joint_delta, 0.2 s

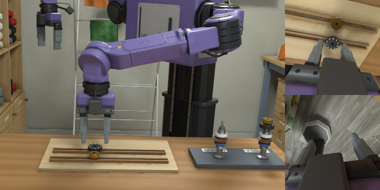R joints 170 -16 -25 131 41 -57 -25, 362 -340 219, 0 0 -100, 0 -100 0, 94. L joints 87 35 79 77 -62 -92 116, 586 196 50, 0 0 -100, 73 -68 0, 48. Torso joints 760. Base. Camera 1221 926 420, -72 -65 -25, -68 73 5

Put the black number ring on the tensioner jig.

R500500501500500500501500 L491498497495490514493500 B500500500
